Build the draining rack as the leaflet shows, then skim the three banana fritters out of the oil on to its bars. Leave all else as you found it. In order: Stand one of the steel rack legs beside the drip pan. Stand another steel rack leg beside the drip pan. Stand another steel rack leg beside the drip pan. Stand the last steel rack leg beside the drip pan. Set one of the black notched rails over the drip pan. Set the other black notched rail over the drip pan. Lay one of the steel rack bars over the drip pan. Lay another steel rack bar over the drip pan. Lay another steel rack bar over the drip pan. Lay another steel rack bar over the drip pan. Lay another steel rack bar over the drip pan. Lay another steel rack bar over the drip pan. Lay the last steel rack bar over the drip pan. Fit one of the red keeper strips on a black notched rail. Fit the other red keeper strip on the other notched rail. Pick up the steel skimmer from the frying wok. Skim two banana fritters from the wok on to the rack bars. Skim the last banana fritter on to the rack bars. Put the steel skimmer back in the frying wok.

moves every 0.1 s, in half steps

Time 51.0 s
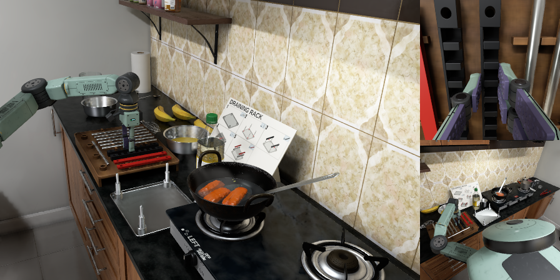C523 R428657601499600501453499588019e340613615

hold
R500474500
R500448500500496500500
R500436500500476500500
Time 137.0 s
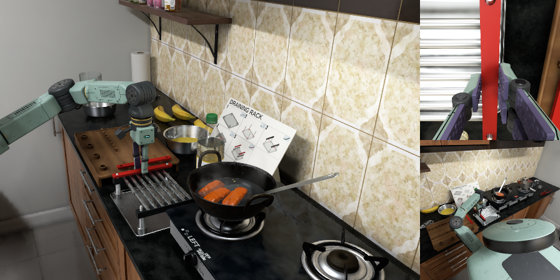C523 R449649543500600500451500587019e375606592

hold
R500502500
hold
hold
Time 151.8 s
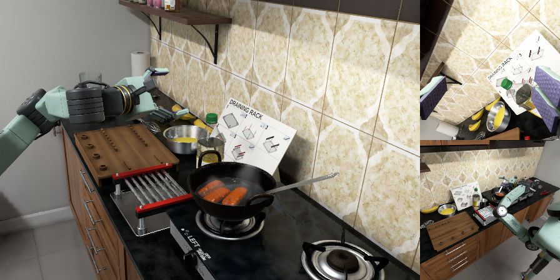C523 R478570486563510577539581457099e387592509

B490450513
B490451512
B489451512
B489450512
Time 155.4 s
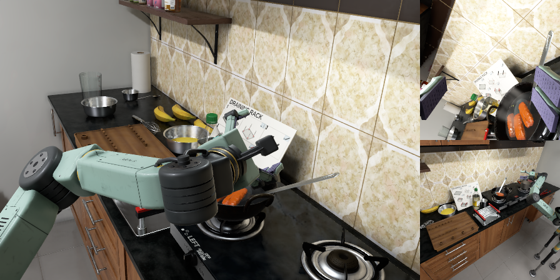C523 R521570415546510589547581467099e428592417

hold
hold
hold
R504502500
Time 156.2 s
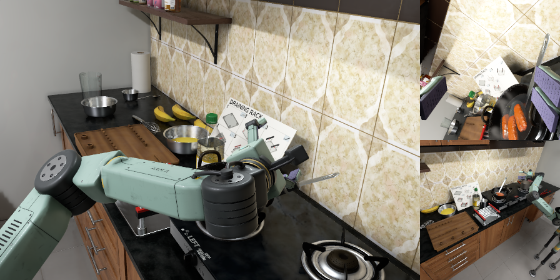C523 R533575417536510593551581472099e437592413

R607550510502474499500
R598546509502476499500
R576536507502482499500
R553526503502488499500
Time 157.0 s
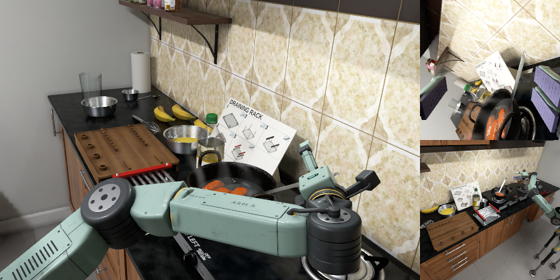C523 R553585419519509598555581482099e461597397

R504518516500500500460
R507536534500500500460
R514562557498500501460
R518576573498500501460e492530529
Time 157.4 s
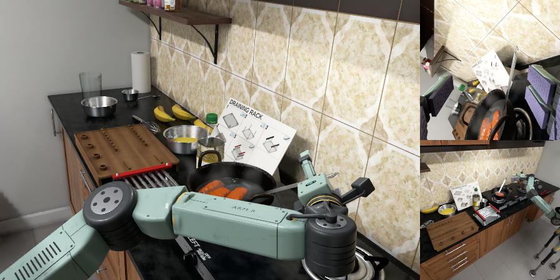C523 R555593427519510598555581482082e461601400

R519576581500500500460e493528526
R516562580499500498460
R514542570499500498465
R512524564
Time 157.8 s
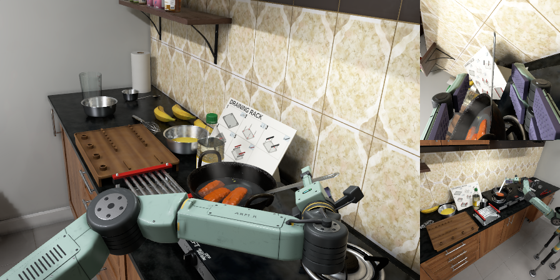C523 R558605443518509598556581482046e460607405

R510512552
R507506540
R504502522
R503500507
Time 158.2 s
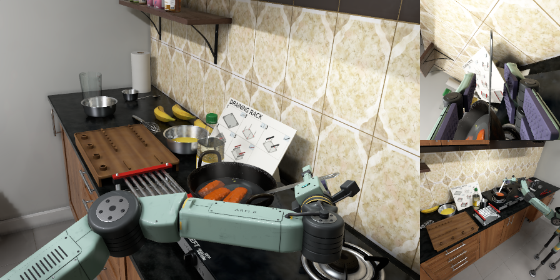C523 R559606450518509598556581482034e460609406

hold
R499498498500500500466
hold
R500500500
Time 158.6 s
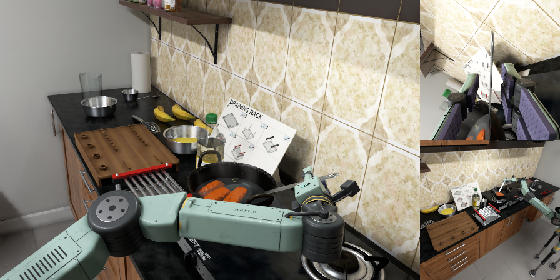C523 R559606450518509598556581482023e460609406

hold
hold
hold
hold
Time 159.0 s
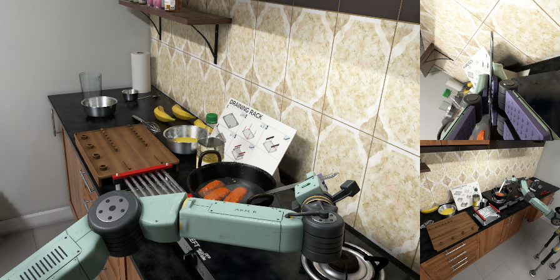C523 R560606450518509598556581482001e460609406

hold
hold
hold
R497498497498500501500
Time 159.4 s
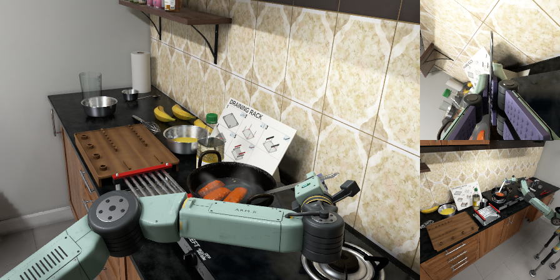C523 R560606450518509598556581482001e460609406

R493498494494498502500
R491496493494496502500
R493496492494496502500
R493494492494496502500
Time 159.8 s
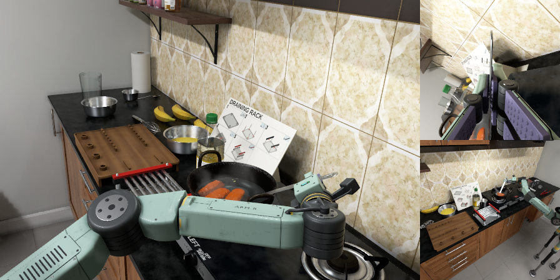C523 R558606448516514598555581480001e460608405

R491494493493496503500
R491494495493496503500
R492496497493498505500
R499498496493500509500
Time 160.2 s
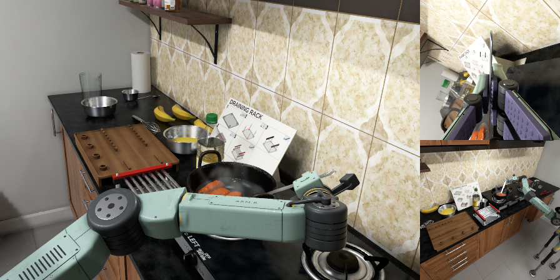C523 R556605447514520597554581476001e460607404

R507498497495502515500
R515500494499502520500
R518502491507500523500
R520498490511500523500
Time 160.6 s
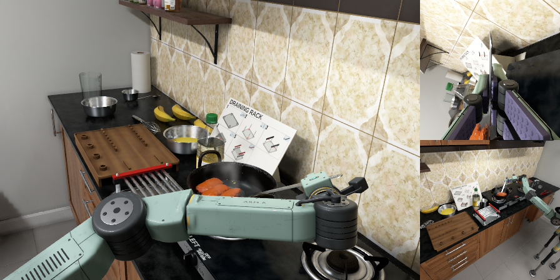C523 R559605446511521597542588477001e464606400

R517488489514500525500
R513466490512502521500
R509446494509502518500
R505438496507500512500
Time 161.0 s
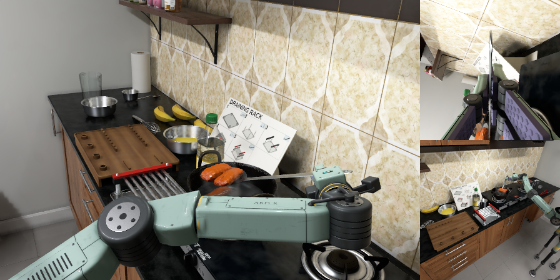C523 R562597445509515598530594483001e468604394

R505446496506500510500
R505456496506500509500
R503470497
R502484499503500503500
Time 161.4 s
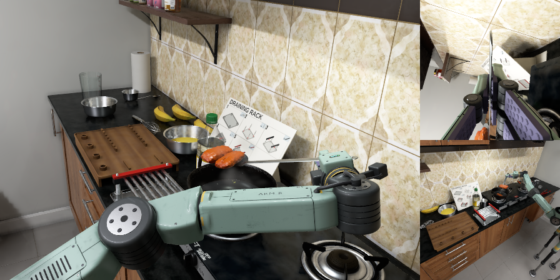C523 R563589444508513599526595485001e470602389

R500494500
hold
hold
hold
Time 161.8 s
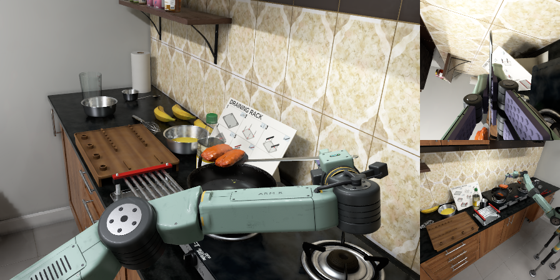C523 R563589444508513599526595486001e470601389

R500500500501500504500
hold
R496498501501502502500
R482494503501506502500
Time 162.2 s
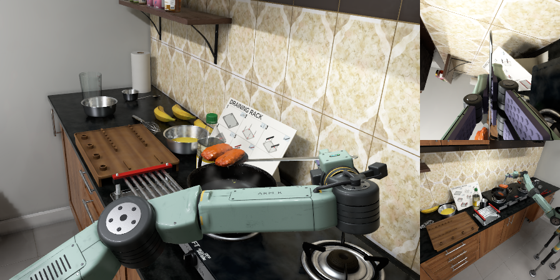C523 R562589444509513599526596485001e469601390

R459486505501512502500
R431480510500520500500
R409478514498524501500e369464599
R398480519498526501500e361488600
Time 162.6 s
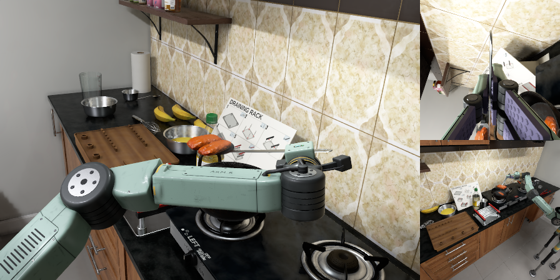C523 R548586446524513596524595481001e450594406

R395484522498526501500e363518594
R394488524498526501500e364534585
R390494526498526501500
R392500527499526498500
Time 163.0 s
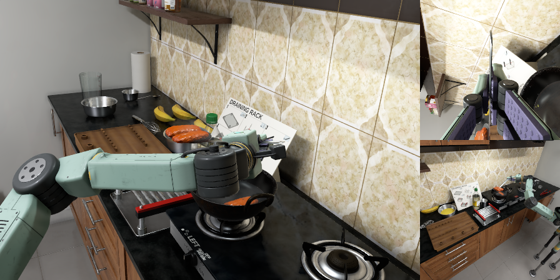C523 R526584451543515589520595475001e421599423

R394508526500526500500
R395516528498524501500
R395522528498524501500
R399530527498526501500
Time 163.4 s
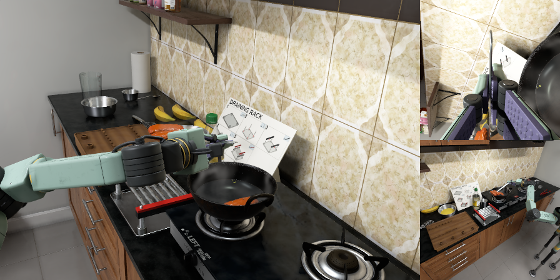C523 R505588456559515579516594470001e391609430

R400540524500528500500
R405548520500526500500
R410556518500526500500
R424556515500524500500
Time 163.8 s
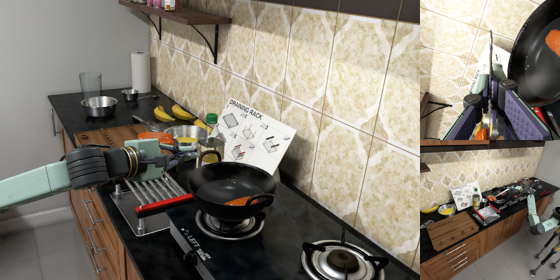C523 R486598460573516566511594466001e364628427

R440552511500520500500
R459538505501512502500
R472528505501508502500
R484514504
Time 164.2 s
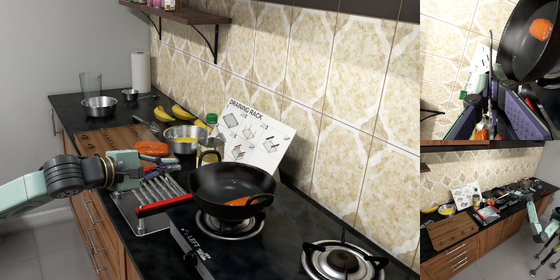C523 R478606461579516559508593465001e352641421

R494504502
hold
hold
hold
